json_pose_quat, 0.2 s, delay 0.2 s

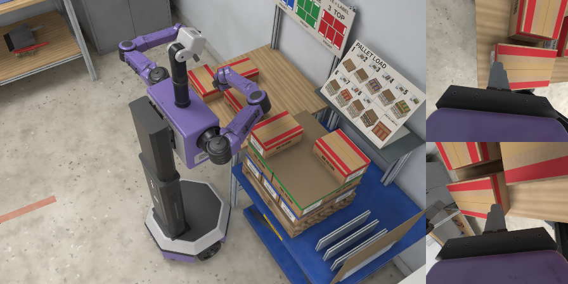R 406 266 141, 6 49 -87, -11 -86 -50, 0. L 434 520 143, 30 -27 -91, -20 -95 22, 0. Base. Camera -457 -1017 1705, 32 50 -80, 83 -56 -2
{"right": {"position": [0.406, 0.266, 0.141], "rotation": [0.258, -0.964, 0.059, -0.017], "gripper": 0.000}, "left": {"position": [0.434, 0.520, 0.143], "rotation": [0.126, 0.974, -0.083, 0.167], "gripper": 0.000}, "base": [0.000, 0.000, 0.000]}

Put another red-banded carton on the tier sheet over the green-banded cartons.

{"right": {"position": [0.402, 0.274, 0.110], "rotation": [0.257, -0.965, 0.053, -0.015]}, "left": {"position": [0.425, 0.526, 0.113], "rotation": [0.131, 0.974, -0.073, 0.168]}}
